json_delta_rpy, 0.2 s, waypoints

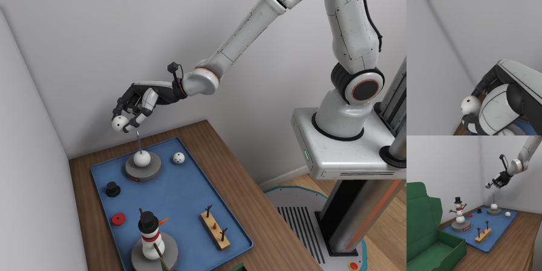R 773 57 254, 63 56 -54, 66 -75 -2, 27, tips 21 33 177, 22 99 178, 9 64 89, -14 61 80, -31 60 72. Base. Camera 544 743 814, -2 -74 -67, -100 2 1

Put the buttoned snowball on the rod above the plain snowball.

{"arm": {"position": {"x": 14.7, "y": -37.9, "z": -13.1}, "rotation": {"roll": -3.5, "pitch": 2.3, "yaw": 1.9}, "grip": 0.09, "thumb": {"thumb_x": 1.3, "thumb_y": 17.5, "thumb_z": -3.8}, "index": {"index_x": 2.1, "index_y": -17.0, "index_z": -4.0}, "middle": {"middle_x": 0.0, "middle_y": -0.7, "middle_z": 0.2}, "ring": {"ring_x": -0.2, "ring_y": 0.3, "ring_z": -0.1}, "little": {"little_x": 0.5, "little_y": 0.0, "little_z": -0.1}}, "base": {"forward": -0.1, "left": 0.0, "turn_left": 0.0}}
